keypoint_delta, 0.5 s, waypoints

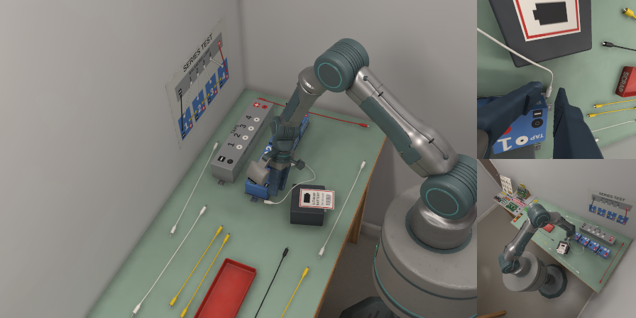R 27 1369 1055, -18 94 -29, -57 -34 -75, 26. Camera 1447, -5 75 66, 100 7 0

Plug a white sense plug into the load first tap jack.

R496541493488498498487495501
